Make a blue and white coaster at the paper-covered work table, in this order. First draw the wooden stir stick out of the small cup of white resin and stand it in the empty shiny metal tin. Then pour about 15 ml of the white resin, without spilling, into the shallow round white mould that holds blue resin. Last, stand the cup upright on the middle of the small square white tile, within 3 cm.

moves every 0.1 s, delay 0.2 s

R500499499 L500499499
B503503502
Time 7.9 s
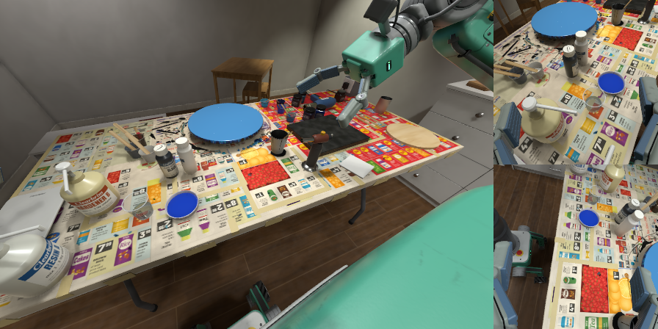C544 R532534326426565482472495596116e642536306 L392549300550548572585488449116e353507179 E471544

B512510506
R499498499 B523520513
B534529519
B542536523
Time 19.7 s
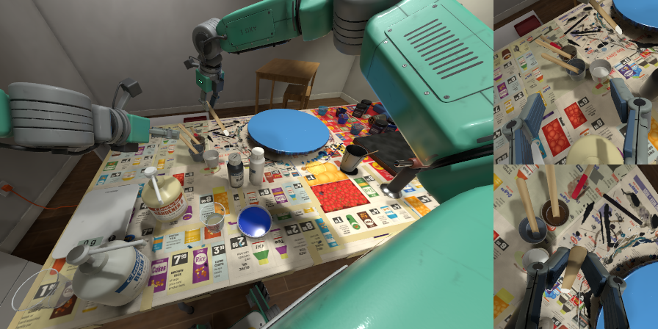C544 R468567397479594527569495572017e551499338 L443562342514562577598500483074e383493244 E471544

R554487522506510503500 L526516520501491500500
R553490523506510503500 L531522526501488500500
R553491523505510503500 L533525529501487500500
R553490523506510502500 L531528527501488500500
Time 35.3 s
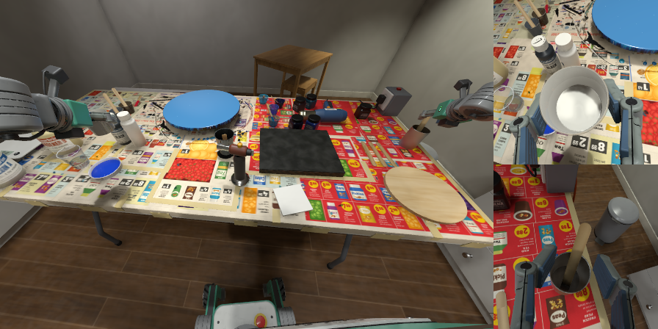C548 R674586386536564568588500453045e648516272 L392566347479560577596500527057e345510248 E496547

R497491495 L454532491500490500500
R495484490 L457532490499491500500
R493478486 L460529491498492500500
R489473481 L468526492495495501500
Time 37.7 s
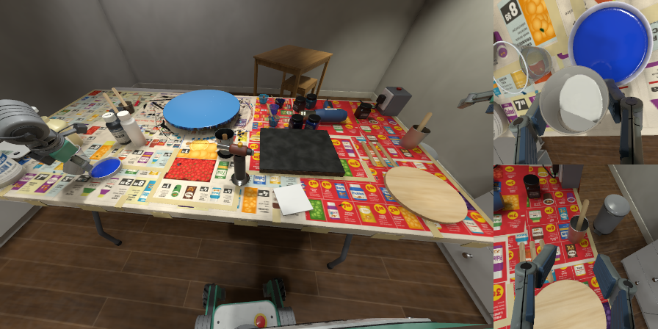C548 R649553349536564568588500453045e662544238 L358601343472592528591535479057e349511257 E496547

hold
L500499499
R501499499 L501499499
hold
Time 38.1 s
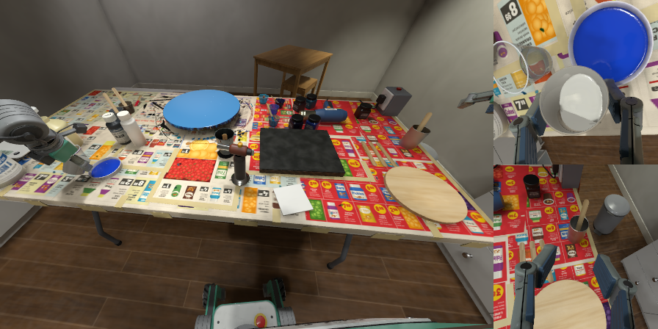C548 R649553349536564568588500453045e662544238 L358601343472592528591535479057e349511257 E496547

R501499499
hold
R500498499
hold
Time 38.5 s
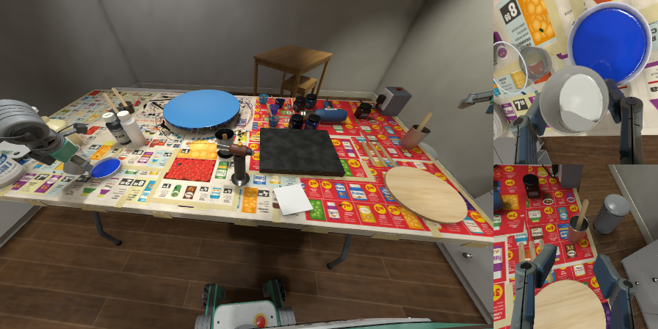C548 R650553349536564568588500453045e662544238 L358601343472592528591535479057e349511257 E496547

hold
hold
hold
L503499501500502501500
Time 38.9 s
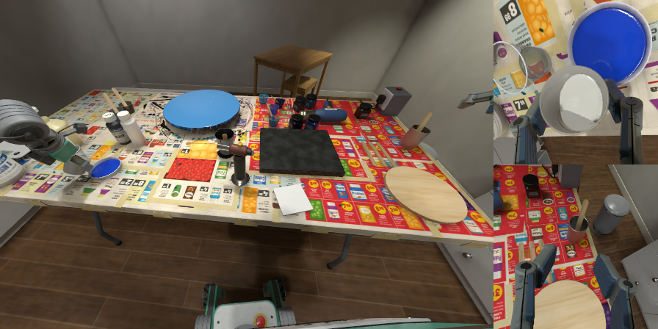C548 R650553349536564568588500453045e662544238 L358601343472592528591535479057e349511257 E496547

L506499502499505502500
L507499504497509504500
L505499504494512506500
L501499504493513507500
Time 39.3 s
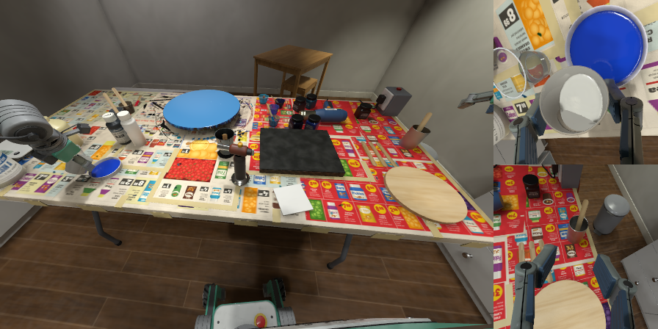C548 R650553349536564568588500453045e662544238 L360601344471591528589537472057e350510259 E496547

L499499504492514508500
L498499503492514508500
L498499503493513509500
L498500503493512509500
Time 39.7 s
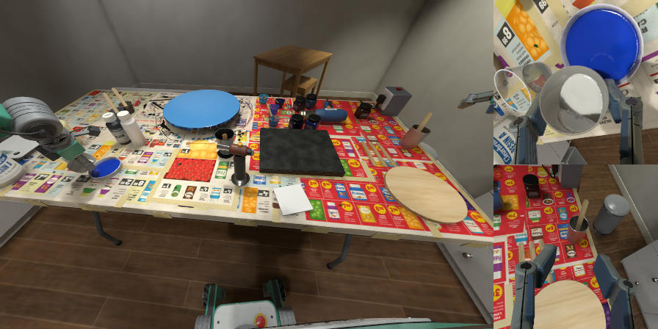C548 R650553349536564568588500453045e662544238 L360602346466591524577542452057e354508264 E496547

L499500503493512510500
L499499503494511510500
L500498502494510511500
L500498502495509511500
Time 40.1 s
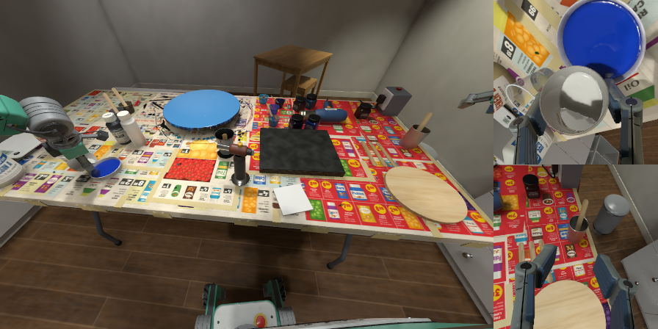C548 R650553349536564568588500453045e662544238 L360602348458588522561546436057e359506270 E496547

L501498502495508511500
L501498502495507510500
L501497502495506511500
L501497501496505511500
